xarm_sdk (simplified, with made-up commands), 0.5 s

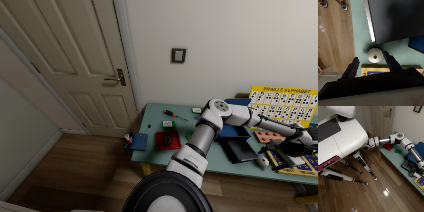R 541 -511 67, -1 2 -100, 95 31 0, 72. Base. Camera 251 14 654, 70 12 -70, 17 -99 0
arm.set_servo_cartesian([541.5, -511.4, 67.3, -180.0, -1.1, 108.1])
arm.set_gripper_position(554)
base.move(0.0, 0.0, 0.0)

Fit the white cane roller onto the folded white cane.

arm.set_servo_cartesian([541.9, -511.7, 56.0, -180.4, -1.0, 108.0])
base.move(-0.1, 0.2, 0.0)
